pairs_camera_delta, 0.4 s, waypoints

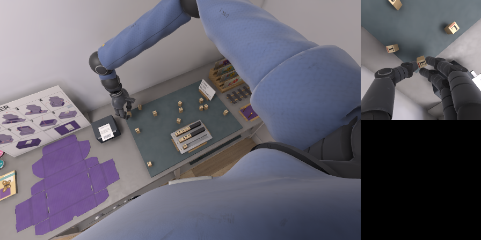R -308 -46 961, 0 48 88, -32 83 -46, 7, tips 0 -16 176, 15 19 178, -15 7 177. Head -19 60. Camera 898, 0 -49 -87

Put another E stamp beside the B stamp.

position x=+67 y=+19 z=-35 rotation rx=+0.3 ry=-18.4 rz=-32.2 grip=-7 thumb thumb_x=+0 thumb_y=+3 thumb_z=-1 index index_x=+0 index_y=-6 index_z=-2 middle middle_x=+0 middle_y=+1 middle_z=+1 | head pan=+0.0 tilt=-0.2
